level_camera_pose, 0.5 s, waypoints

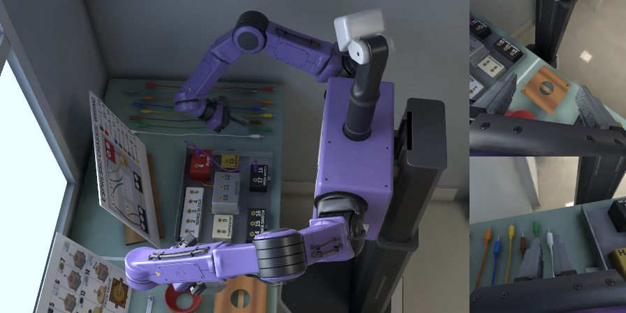R -25 1569 1180, 81 58 -5, -6 0 -100, 19. L -104 1375 606, 64 71 30, 42 0 -91, 94. Base. Camera 1624, -3 83 56, 100 3 0
R494892545581558495494500400019 L474844402564571530542500409094 B500500500

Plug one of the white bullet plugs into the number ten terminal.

R501902544584553495494500400000
